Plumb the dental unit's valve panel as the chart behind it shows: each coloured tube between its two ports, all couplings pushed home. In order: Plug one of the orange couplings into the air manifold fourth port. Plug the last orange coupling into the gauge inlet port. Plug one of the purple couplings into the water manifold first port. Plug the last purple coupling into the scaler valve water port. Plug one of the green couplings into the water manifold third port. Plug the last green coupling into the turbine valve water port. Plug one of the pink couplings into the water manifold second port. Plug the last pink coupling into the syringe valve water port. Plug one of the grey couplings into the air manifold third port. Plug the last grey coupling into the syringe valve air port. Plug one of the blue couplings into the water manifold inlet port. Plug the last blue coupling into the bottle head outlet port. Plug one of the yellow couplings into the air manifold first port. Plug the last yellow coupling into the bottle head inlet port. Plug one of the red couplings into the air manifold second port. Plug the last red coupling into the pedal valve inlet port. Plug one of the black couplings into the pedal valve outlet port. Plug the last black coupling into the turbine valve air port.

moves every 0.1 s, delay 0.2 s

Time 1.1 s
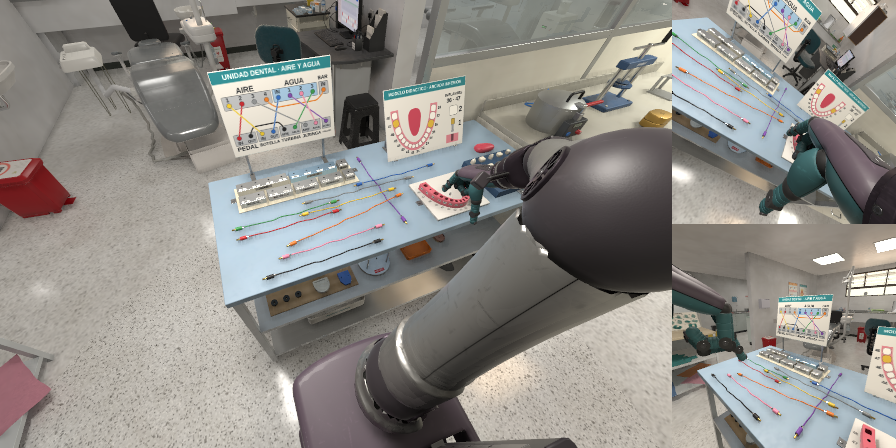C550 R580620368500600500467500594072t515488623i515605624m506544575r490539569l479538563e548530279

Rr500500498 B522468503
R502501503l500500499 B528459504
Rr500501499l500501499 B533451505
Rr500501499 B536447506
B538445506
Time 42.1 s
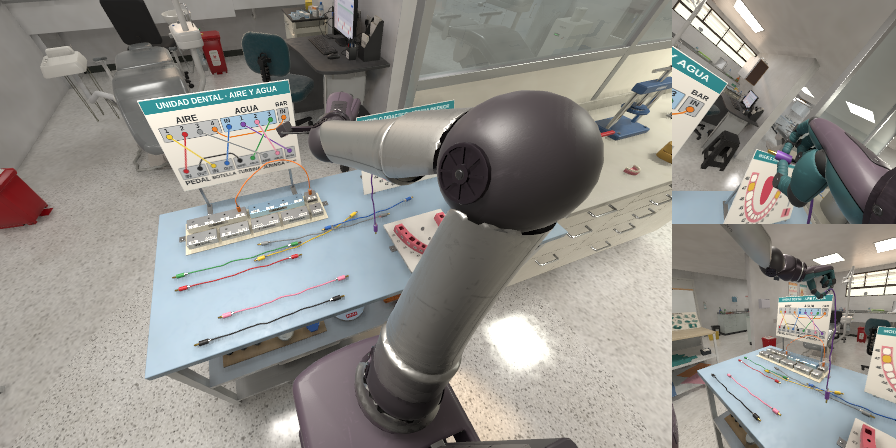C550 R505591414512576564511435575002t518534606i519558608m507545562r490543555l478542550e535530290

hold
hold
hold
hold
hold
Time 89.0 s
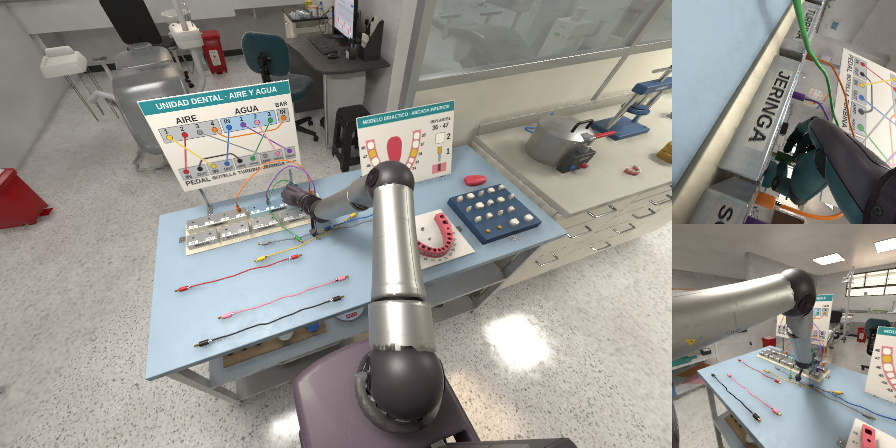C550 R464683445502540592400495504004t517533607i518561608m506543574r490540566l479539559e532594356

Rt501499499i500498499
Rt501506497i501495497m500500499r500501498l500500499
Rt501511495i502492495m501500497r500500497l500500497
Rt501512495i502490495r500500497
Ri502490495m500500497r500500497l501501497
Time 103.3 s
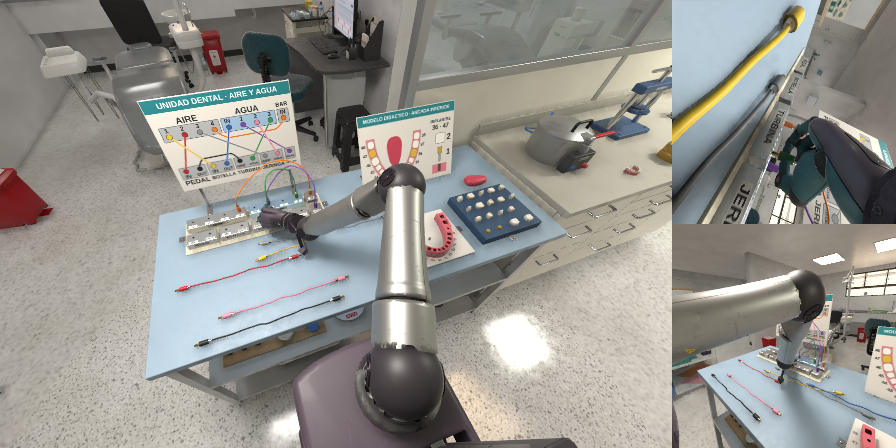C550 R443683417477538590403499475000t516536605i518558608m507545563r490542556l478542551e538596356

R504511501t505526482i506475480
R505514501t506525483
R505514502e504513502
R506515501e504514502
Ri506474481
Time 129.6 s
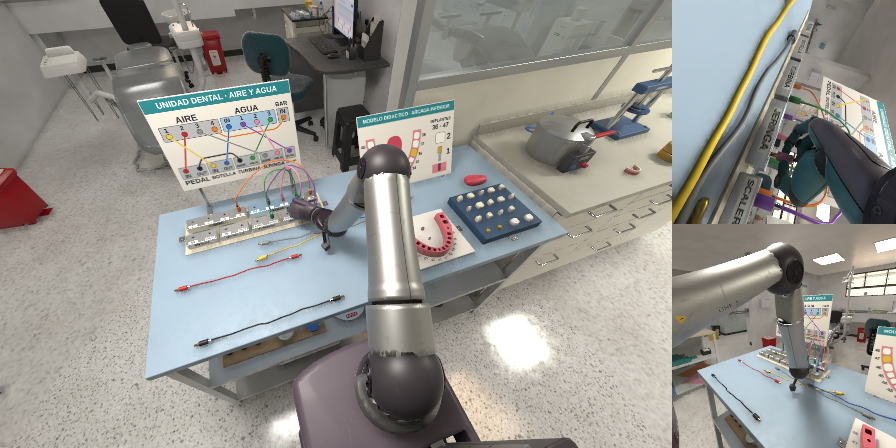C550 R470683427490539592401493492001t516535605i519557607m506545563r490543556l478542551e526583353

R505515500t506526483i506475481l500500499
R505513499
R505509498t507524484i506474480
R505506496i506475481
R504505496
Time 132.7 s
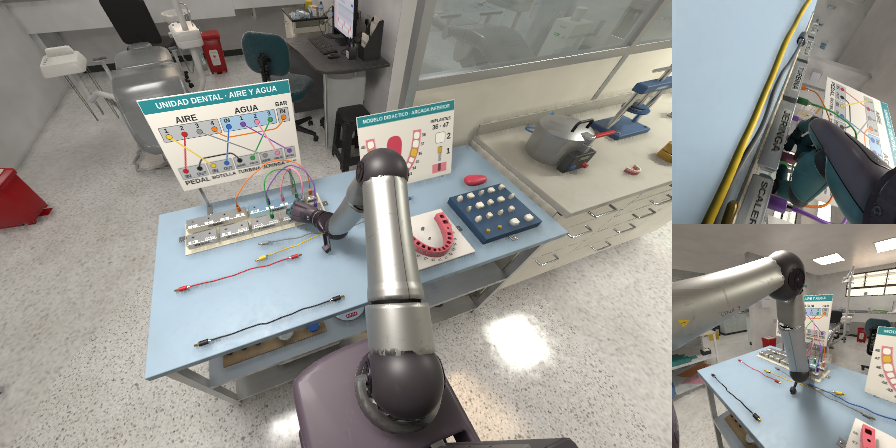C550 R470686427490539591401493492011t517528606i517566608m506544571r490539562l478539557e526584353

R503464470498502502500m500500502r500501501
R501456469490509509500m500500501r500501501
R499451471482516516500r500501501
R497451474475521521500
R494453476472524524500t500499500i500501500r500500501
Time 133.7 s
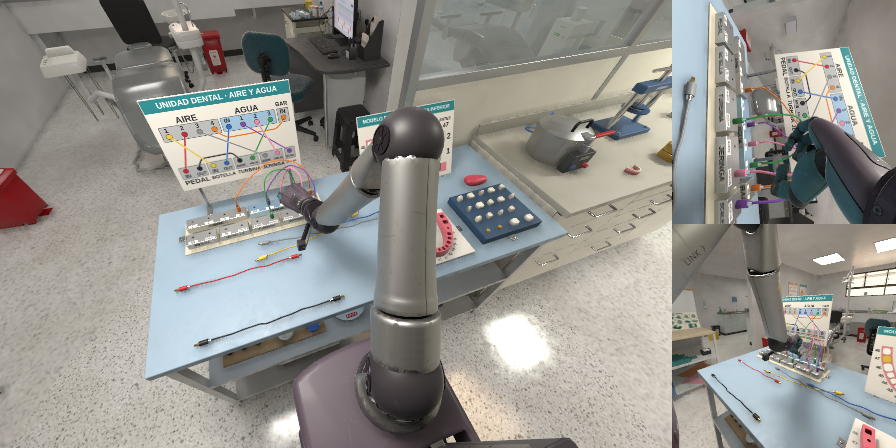C550 R468657407499574567416463540012t517528606i517566608m506544574r490540566l478539559e529551331

R466500474470525525500e481493490
R468516478471526525500
R473529482471526525500
R479538487471525525500
R485541491472524524500
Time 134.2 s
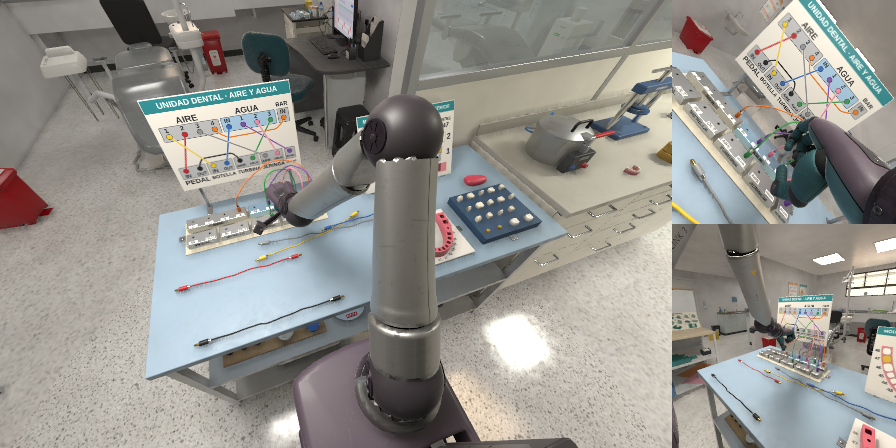C550 R455656395487593533452465580013t517527606i517566608m506544574r490540566l478539559e522548327

R490541493474522522500
R493539495477520520500
R495538497481517516500
R497537498486512512500
R498533498492507507500e508533524
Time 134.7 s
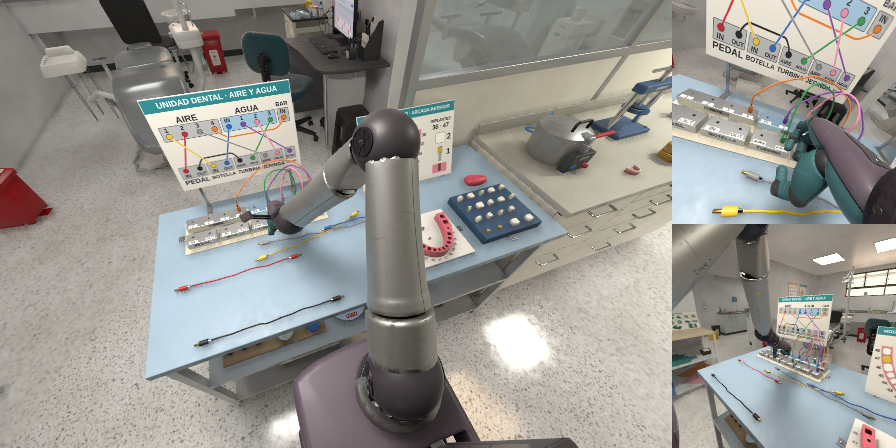C550 R448672391462592505490490599013t517527606i517566608m506544574r490540566l478539559e523560339

R499526498e507528519
R499516499e503518512
hold
hold
hold
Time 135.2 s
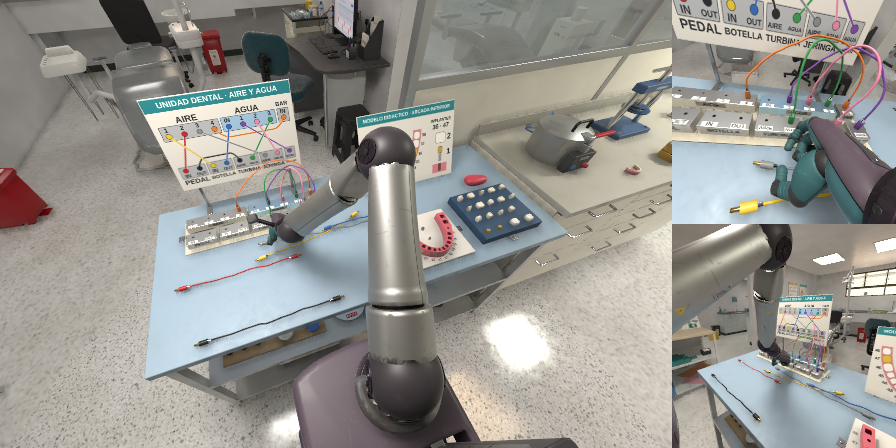C550 R446684390455589500499499600013t517527606i517566608m506544574r490540566l478539559e525570346

R501499499
Ri500499500
R498503499t500501500
R494510499500501500500t501505499i501495498m500500498r500501498l501500499
R489517499499501500500t500502500i500498499m500499500r500501500l501500500
R487522499t501506498i501495498m500500498r500500498l500500498
R488522499t500500501i500499500m500500501r500500501l500500501
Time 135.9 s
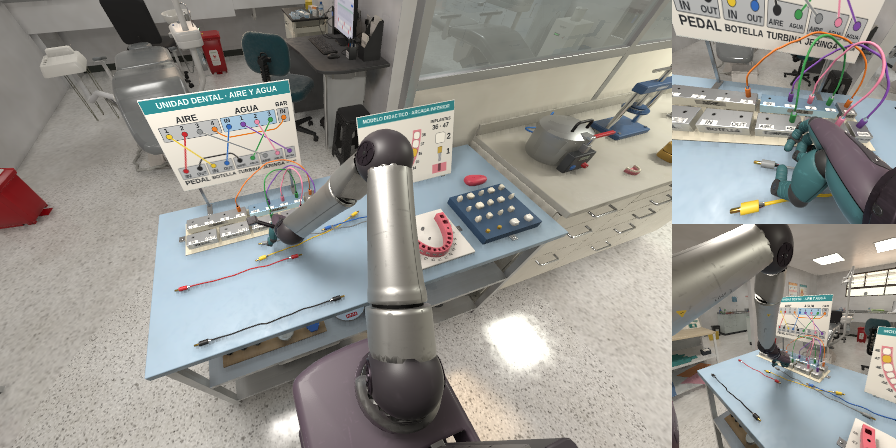C550 R445686390455589500499499600009t517530605i518563607m507544573r490540565l479539559e523573348

R491521499t501504499i501496499m500500498r500500499l500500499
R494517499t500499501i500500501m500500501r500500501l500500501
R496513498t499498501i499502502r500500501
R498508499t499497501
R500504500
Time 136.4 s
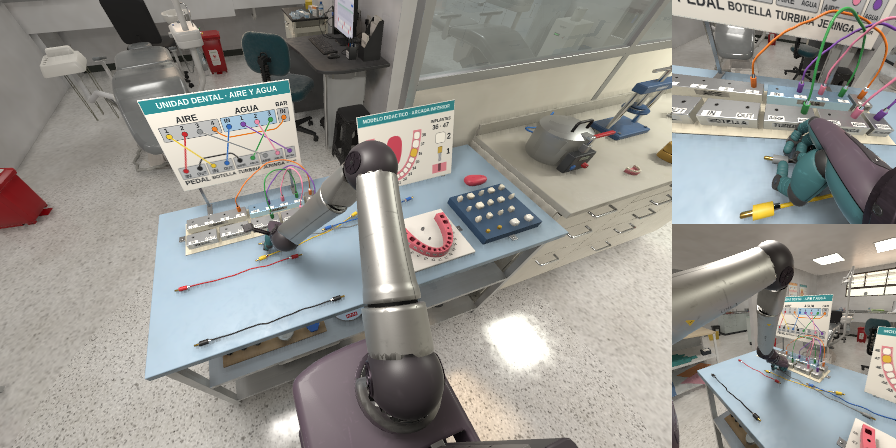C550 R441695390455589500499500600004t518533605i519561606m507543573r490540565l478539559e519580351

hold
Rt500500501i500499500
R501501499t500504501i500496501
hold
Rt500504500i501495500
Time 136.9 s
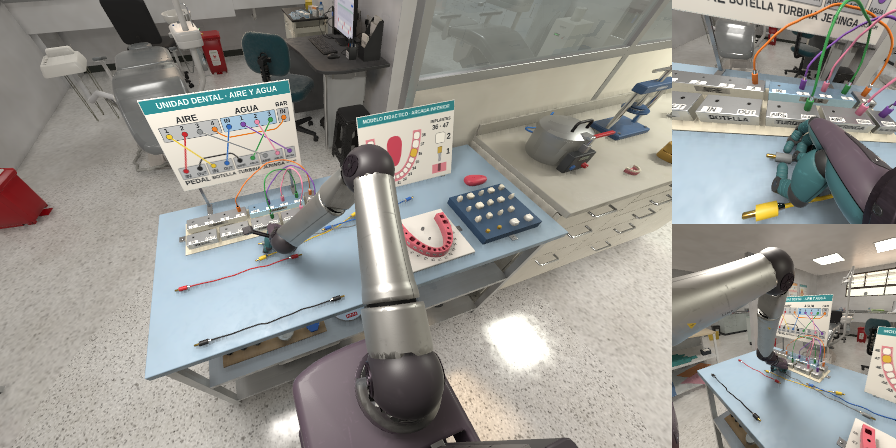C550 R440696390455589500500500600007t517531606i518562607m507544574r490540566l478539559e519581351

Rt500499499i500499499
Rt500504497i501495497m500500499r500500499l501500499
Rt501508496i502491495m500500497r500500497l501500497
Rt501511495i502490495m500500497
Rm500500497r500500497
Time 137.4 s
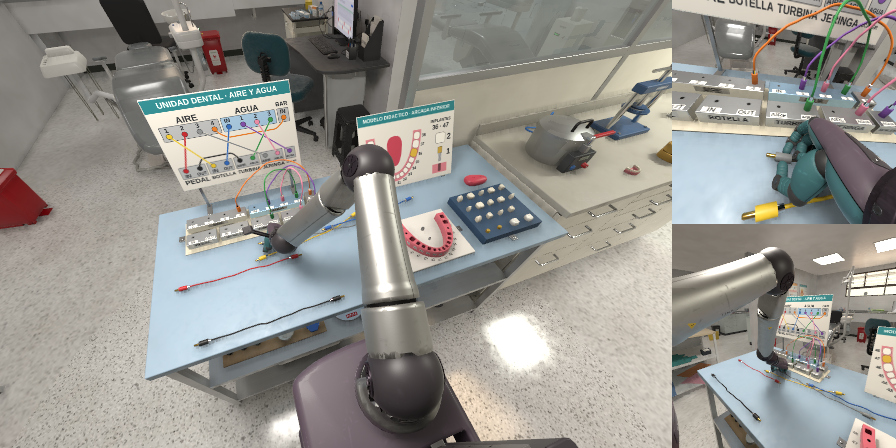C550 R440696390455589500500500600002t518533605i518558607m507544573r490540565l479539559e519581351

Ri501490496m500500497r500500497l501500498
Rm500500497l501501498
Rm500500497r500500497l500501498
Rm500500497r500500497l500500498
hold
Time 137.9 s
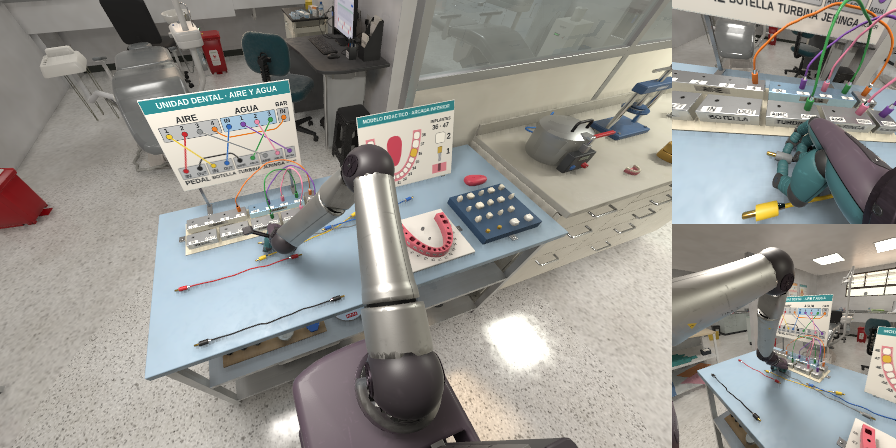C550 R440696390455589500500500600001t518534606i519557607m507544568r490540561l479540555e519581351

Rt501510495m500500497r500501498l500501498
R501499499t501513494i503488494m500501498
R501491498t501517491i503485491m500501498
R501481496i503484490r499501499l500501499
R500466489501499500500t501514493i501487493m500501499
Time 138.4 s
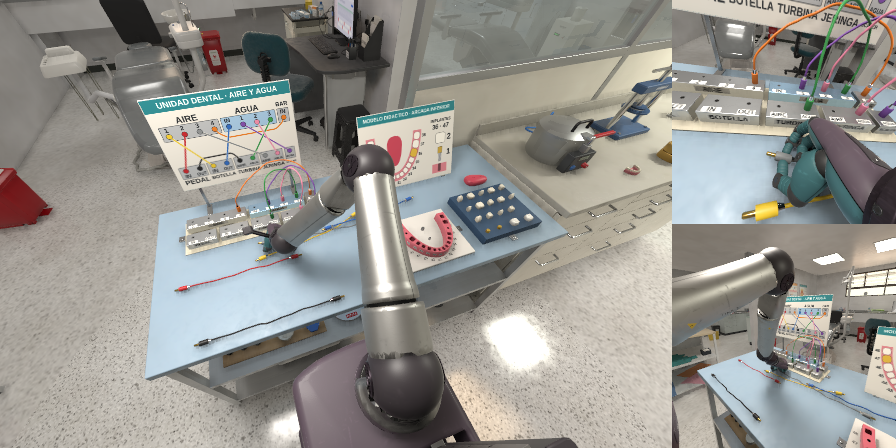C550 R441696390455589500500500600001t518535606i520557607m507545564r490541558l479541552e519581351

R498456480503498498500t502509496i501491496m500501498r500501498l500501499e499460478
R495450462507494495500t501508496i501492496m500500499r500501499
R493450446512490491500
R490455431517485487500t501511495i502490495r500501500
R488463423520483484500t501513493i502488493
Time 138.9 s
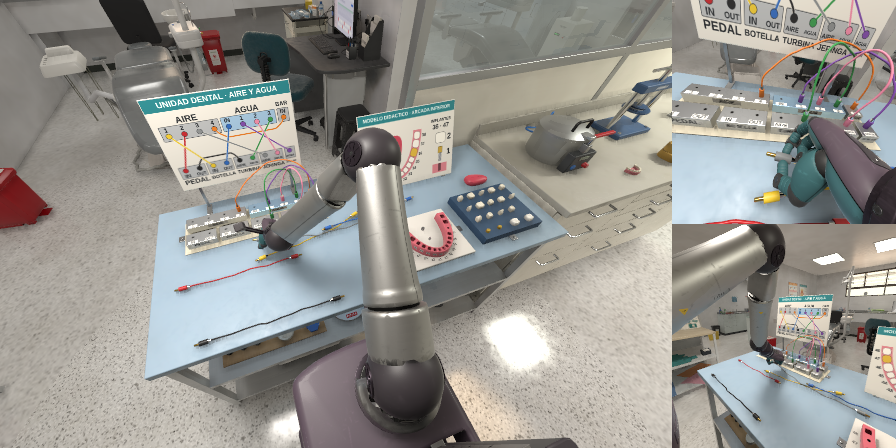C550 R439679380459591503494494600002t518534606i518557608m507545562r490542556l478542551e517565342

R486471417522481483500t502515492i503487492e462469460
R485478415522480482500t502516491i502485491
R483483414522480482500t503518490i502484490
R480486414522480482500t503518489i504483489
R472488417523480483500
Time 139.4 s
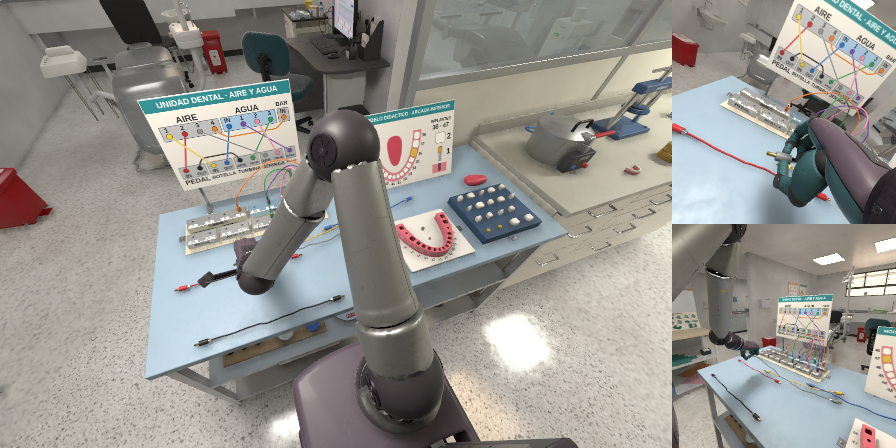C550 R434667348478595523465470589001t518535606i519557607m507545562r490543556l478542551e502552325

R463488430523480483500e447507465
R453489466523481483500e459510477
R448490508522481483500t501516491i503485491
R452494547522481483500t501511494i502489494r499501499
R461498569522480483500t501512494
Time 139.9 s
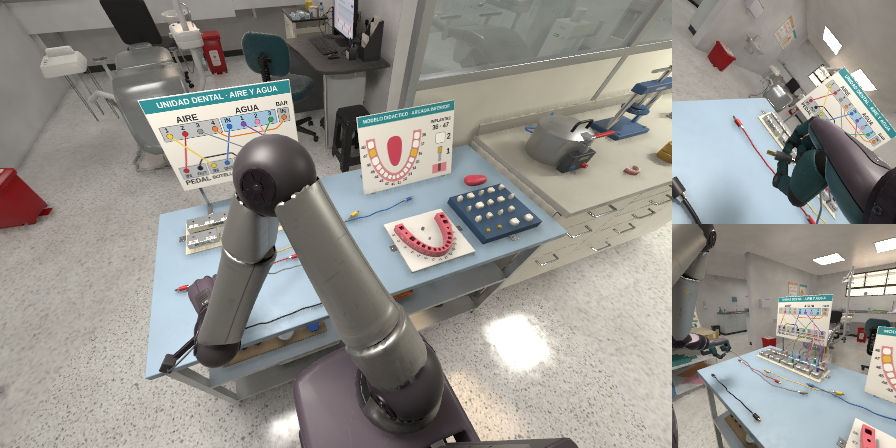C550 R421663326490588546437458565001t519535606i519557607m507545562r490543556l478542551e485553314

R471503581523480483500t501514493i503487492
R478506585523480483500t501516491i503486491
R483510586523480483500t502517490i504484490e498523526
R486512587522480483500t502518489i504483489e499527529
R489515588522480483500t502518490e500531531
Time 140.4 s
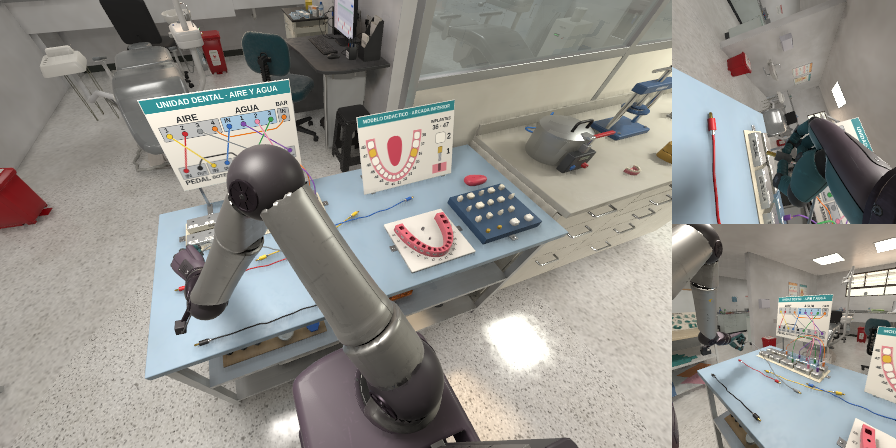C550 R405663359494569572411463528001t518535606i519557607m507545562r489543556l478542551e481560319

R492516588522480483500e500535532
R494518586521481484500e501539533
R495519583519483485500e503542534
R497520576515487488500
R498520568510491492500
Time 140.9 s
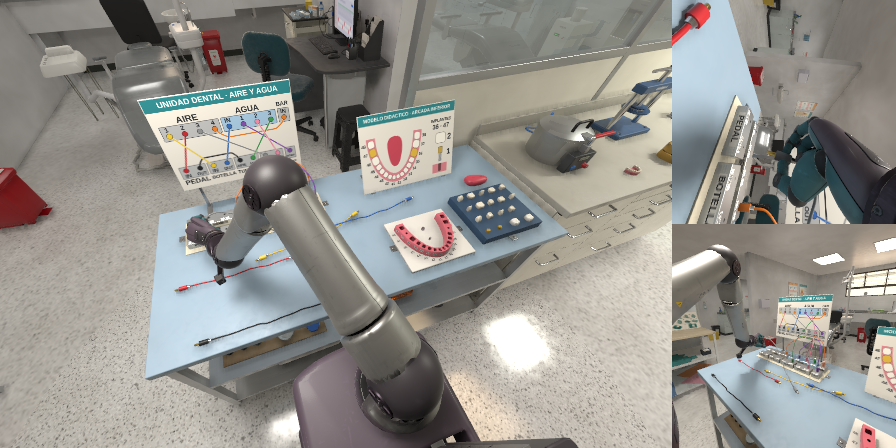C550 R399669394486547587402483494001t518535606i519557607m507545562r489543556l478542551e480574331

R499519557505495496500
R501517548
R501515536501499500500
R502512526
R501508514
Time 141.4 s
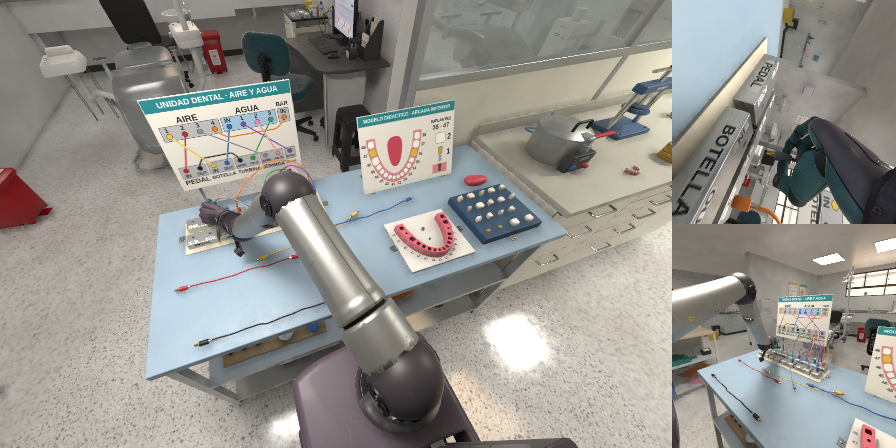C550 R398676417482540590402491485001t518535606i519557607m507545562r489543556l478542551e482590340

Rt502514493i503487492
Rt501509496i502491495l500500499
Rt501508497i502492496
hold
Rt500509496l500500501
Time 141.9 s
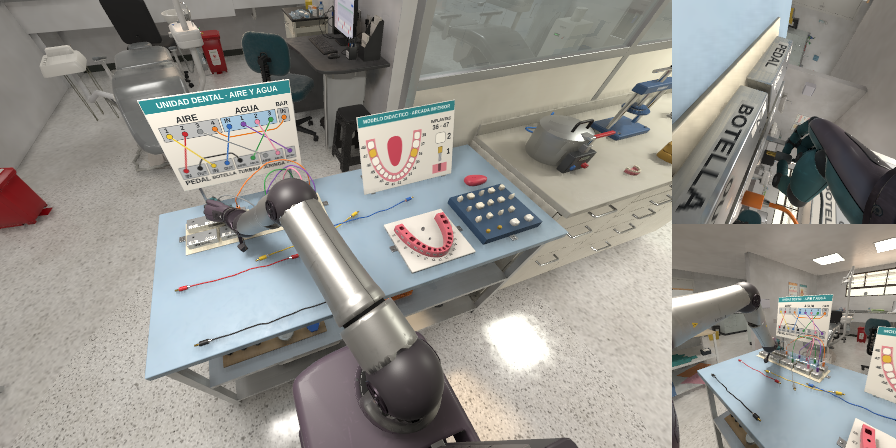C550 R398678421482540590402491484002t519534606i519557608m507545562r489544555l478542550e482594342

hold
hold
R502500499500500499500
R502501499500499499500
R502503499
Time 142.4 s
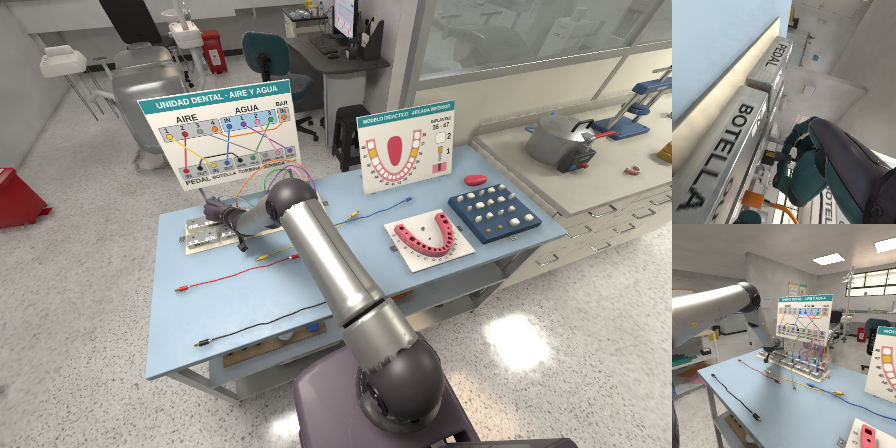C550 R398679421482540590402491484002t518534607i520557608m507545562r489544555l477542551e482594342

R501506500
R501507500
R501506499
R501504499
hold
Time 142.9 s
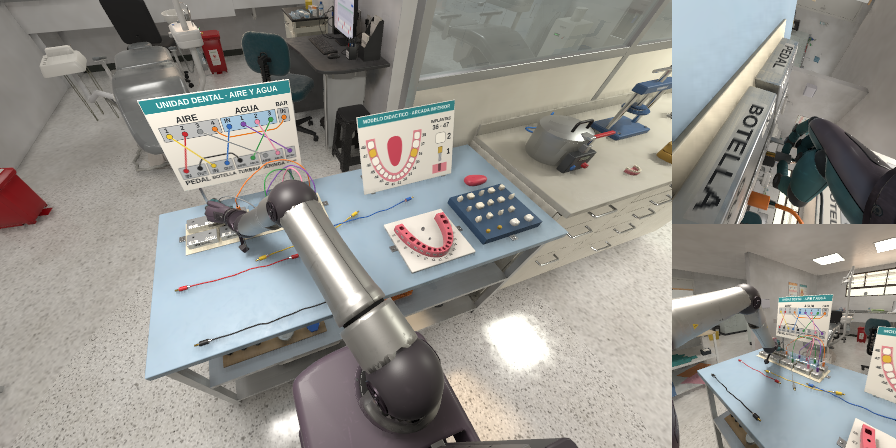C550 R398681421482540590402492484002t518534606i520557608m507545562r489544555l477542551e482595342

Rt502511494i501490494
Rt503513493i501488493
Rt503514492i501487492
Rt503516492i502485491
R502501499t504519489i502482488
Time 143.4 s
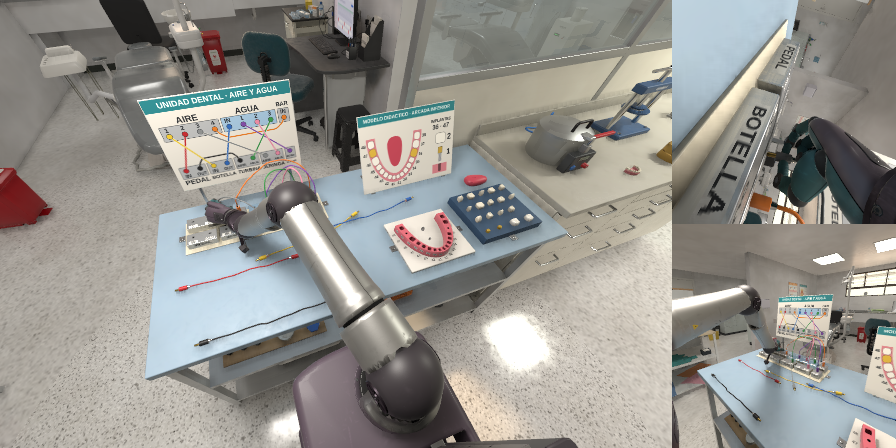C550 R397681421481540590402491484001t518535606i521557608m507545562r489544555l477542551e482596342

R502498499
R501494500t504520488
R500493499502500500500
R500493499504501501500t502518490i503484490
R500496498504501501500t502513493i503488493l501500499
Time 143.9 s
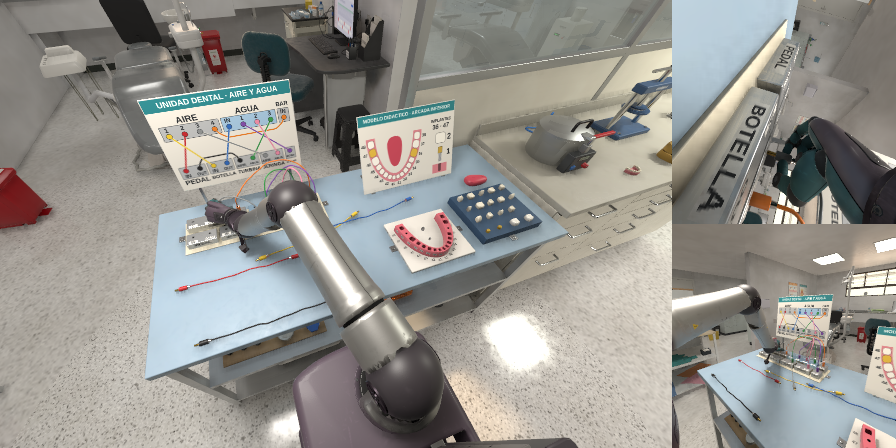C550 R398680421482540590402492484001t519535606i519557607m507545562r489544555l477542551e482595342

Rt501509496i501492496
Rl501500500
Ri502491496
hold
hold
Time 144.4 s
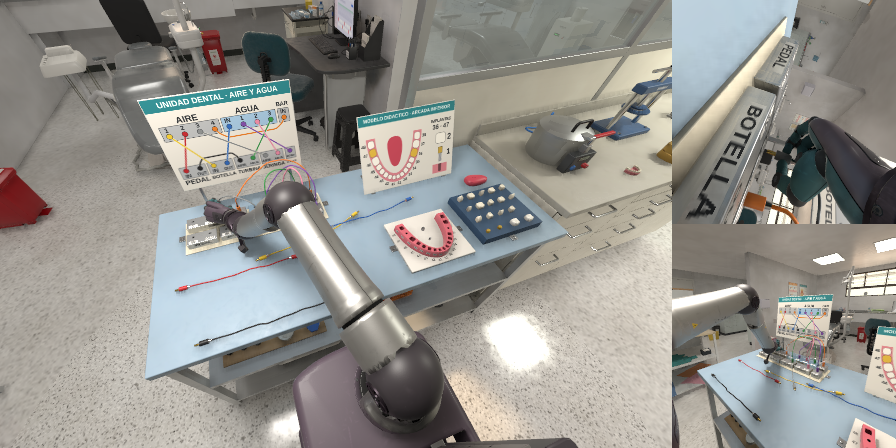C550 R397679421482537591402492484002t519534606i518557608m507545562r489544555l478542550e481595341

R501499500501499498500
R502499500501499495500
R502501500502499495500
R501503499501500496500
R501505499
